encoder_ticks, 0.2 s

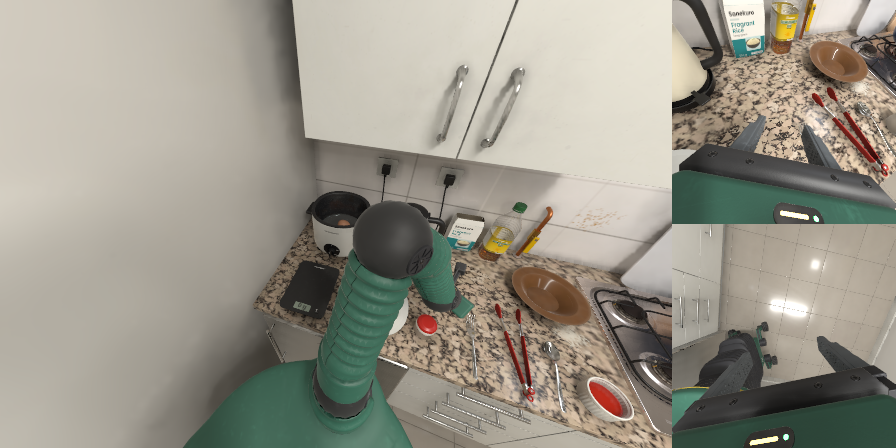R joints 43 8 0 86 0 86 -44, 345 -462 328, 0 0 -100, 0 -100 0, 110. L joints 60 11 32 143 17 -17 -20, 448 418 126, 60 34 -72, 49 -87 0, 62. Torso joints 673. Base. Head 85 42. Camera 41 88 767, 6 74 -67, 100 -9 0
2541,2138,2045,3028,2049,3027,1553,110,2736,2176,2418,3672,2245,1851,1816,62,673,0,0,2048,3014,2527

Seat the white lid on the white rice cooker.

2542,2141,2045,3026,2049,3027,1551,110,2733,2174,2417,3674,2249,1851,1814,62,673,-5,-17,2106,3013,2527
